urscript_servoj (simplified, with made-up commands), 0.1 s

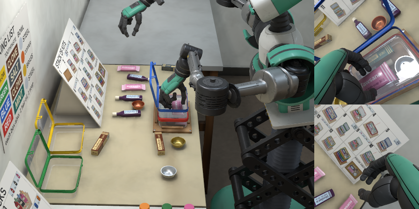R joints 107 72 -85 93 91 -59 2, 597 -345 205, 8 2 -100, 94 34 8, 15, tips 14 32 124, 23 62 125, 6 62 126, -10 41 66, -21 39 60. L joints 103 32 -95 120 70 -85 90, 410 7 83, -29 -1 -96, -96 0 29, 35, tips 15 -23 124, 24 -74 125, 7 -73 125, -10 -40 65, -21 -39 59. Torso joints 200. Base. Camera 488 1582 1075, 0 -84 -54, -100 0 1
right: servoj([1.8601, 1.2590, -1.4863, 1.6310, 1.5876, -1.0296, 0.0344])
right: rq_move(216)
right: set_thumb([0.014, 0.032, 0.124])
right: set_index([0.023, 0.062, 0.125])
right: set_middle([0.006, 0.062, 0.126])
right: set_ring([-0.010, 0.041, 0.066])
right: set_little([-0.021, 0.039, 0.060])
left: servoj([1.8031, 0.5520, -1.6612, 2.0913, 1.2247, -1.4813, 1.5692])
left: rq_move(161)
left: set_thumb([0.015, -0.023, 0.124])
left: set_index([0.024, -0.074, 0.125])
left: set_middle([0.007, -0.073, 0.125])
left: set_ring([-0.010, -0.040, 0.065])
left: set_little([-0.021, -0.039, 0.059])
set_torso([0.200])
set_base([0.000, 0.000, 0.0000])

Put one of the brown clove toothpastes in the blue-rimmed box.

right: rq_move(217)
right: set_index([0.023, 0.061, 0.125])
left: servoj([1.7894, 0.5564, -1.6399, 2.0581, 1.2901, -1.4774, 1.5275])
left: rq_move(176)
left: set_thumb([0.015, -0.025, 0.124])
left: set_index([0.024, -0.070, 0.125])
left: set_middle([0.007, -0.070, 0.125])
left: set_ring([-0.010, -0.040, 0.066])
left: set_little([-0.021, -0.039, 0.060])
